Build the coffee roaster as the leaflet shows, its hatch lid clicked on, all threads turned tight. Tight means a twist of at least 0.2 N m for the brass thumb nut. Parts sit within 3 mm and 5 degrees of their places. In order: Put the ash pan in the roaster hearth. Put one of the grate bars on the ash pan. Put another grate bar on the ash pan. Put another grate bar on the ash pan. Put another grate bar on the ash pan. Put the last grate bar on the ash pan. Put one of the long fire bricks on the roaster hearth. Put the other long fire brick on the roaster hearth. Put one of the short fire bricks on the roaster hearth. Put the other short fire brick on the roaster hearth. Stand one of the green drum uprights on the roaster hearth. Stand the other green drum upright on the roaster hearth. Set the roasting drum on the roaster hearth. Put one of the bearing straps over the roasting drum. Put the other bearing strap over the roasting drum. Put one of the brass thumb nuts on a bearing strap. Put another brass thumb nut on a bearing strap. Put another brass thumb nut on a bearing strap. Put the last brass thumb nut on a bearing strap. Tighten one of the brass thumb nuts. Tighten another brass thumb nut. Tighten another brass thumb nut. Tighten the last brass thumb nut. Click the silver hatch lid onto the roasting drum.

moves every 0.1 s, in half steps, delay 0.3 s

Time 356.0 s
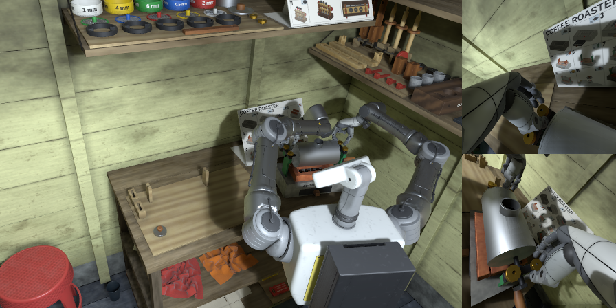C535 R652746632500600500416500554029t515528635i526573636m507573635r489543571e708700539 L583746614500600500593500464028t515471634i525427636m507427636r489456570e548684537

L497500498r500500501
hold
hold
Rt500502500i500498500 Li500501500m500502500
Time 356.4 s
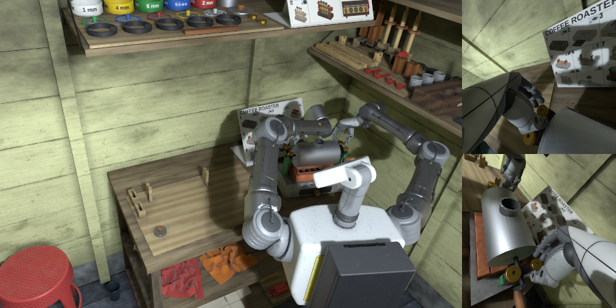C535 R652746632500600500416500555029t515528635i526573636m507573635r489543571e708700539 L583746615500600500593500463028t515471634i525427636m507427636r489457570e548684537

Rt501506500i500494500m500496500 Lt501496500i500505500m500505500
Ri500493500m500495500 Lt501495500i500505500m500506500
Rt501506500i500493500m500495500 Li500506500m500506500
Rt500501499i499498499m500495500 Lt500501500i500506500m500506500
Rm500495500 Lt500498499i500502499m500502499
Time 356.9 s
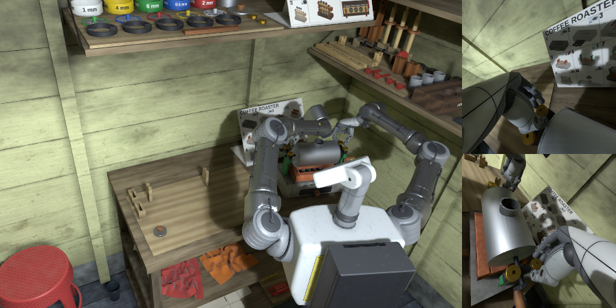C535 R652746632500600500416500555022t515532635i526569636m507570635r489543571e708700539 L583746615500600500593500463023t515469634i525430636m507431636r489457571e548684538

Rt501507498i499494498m500499499 Lt501491498i499503499m500503498r500500499
Rt502514497i499492498m500498498r500501498 Lt502484496i499504498m500504497r500500497
Rt502515497m500497498r500500497 L500498497502502501500t502483495i499506498m500505497
R500496497501530498500t501514497i499492498 L498498499500528500500t501484496i499507498m500506498r500500497
